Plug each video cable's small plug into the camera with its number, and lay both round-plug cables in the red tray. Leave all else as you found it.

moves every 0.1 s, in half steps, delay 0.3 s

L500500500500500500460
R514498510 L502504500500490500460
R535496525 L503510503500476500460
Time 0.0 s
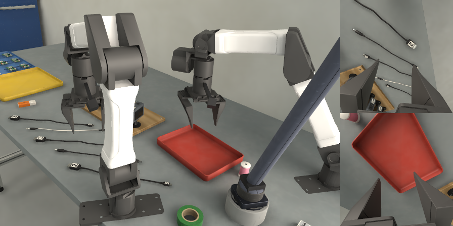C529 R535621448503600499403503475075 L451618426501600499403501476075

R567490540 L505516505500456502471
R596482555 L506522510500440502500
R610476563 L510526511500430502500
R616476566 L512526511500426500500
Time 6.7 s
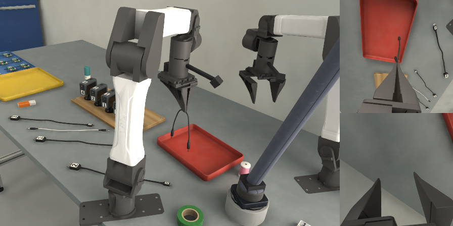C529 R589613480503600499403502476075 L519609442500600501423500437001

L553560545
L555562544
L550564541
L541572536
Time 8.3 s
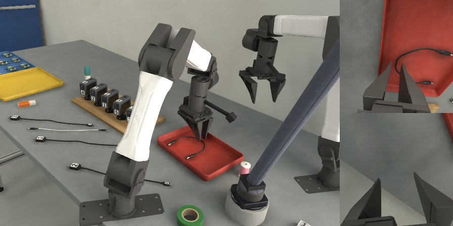C529 R589613480503600499403502476075 L537640458499600500423499437022

L425428505504482501500
L393448501504474499500
L373472491502470499500
L362488482498470500500
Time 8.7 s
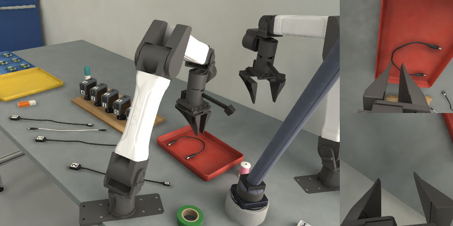C529 R589612480503600499403502476075 L530631458498600500427498432022

L362490482498470500500
L365490487500470500500
L371492488500470500500
L371492488500470498500
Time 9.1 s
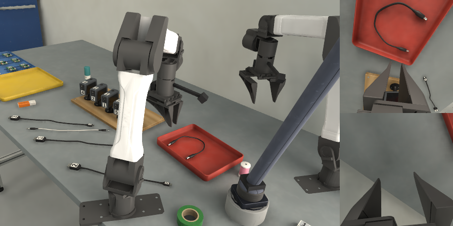C529 R589613480503600499403502476075 L504627457499600500442499419022

L371494490500470498500
L369498496500468498500
L372502505500464498500
L373506515500464498500
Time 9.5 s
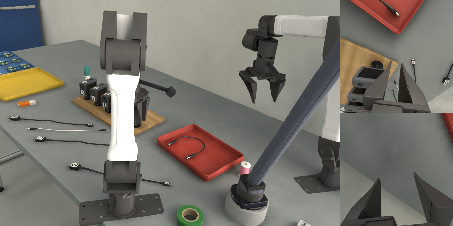C529 R589612480503600499403502476075 L479626456499600500459499409022

L370510519500464498500
L366514518498464500500
L365516515498462500500
L373520515499464498500
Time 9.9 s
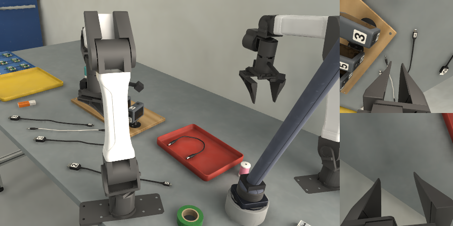C529 R589612480503600499403502476075 L455627459499600500482500402022

L384526512499466498500
L419536505499476498500
L455542500499486498500
L480530497
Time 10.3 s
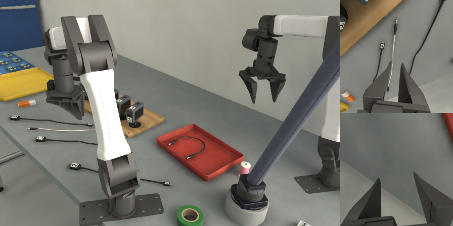C529 R589612480503600499403502476075 L430630463499600500505500400022

hold
hold
L500504500
L500506502
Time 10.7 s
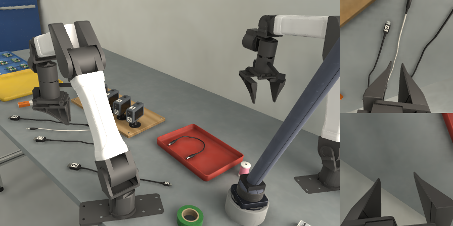C529 R589612480503600499403502476075 L425635463500600499512499401022

L505516505500510498500
L507524506502522499500
L507530504502520499500
L505534503
L504530501
L503526503
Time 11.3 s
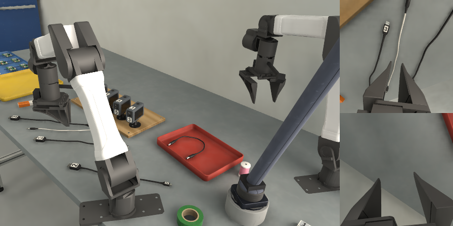C529 R589612480503600499403502476075 L425638464500600500503500400022

L504520501
L504518501
L505518497496502499500
L503522495
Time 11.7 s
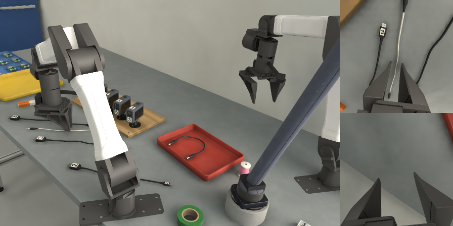C529 R589612480503600499403502476075 L425642464500600500501500400022

L503524495494500499478
hold
hold
hold
hold
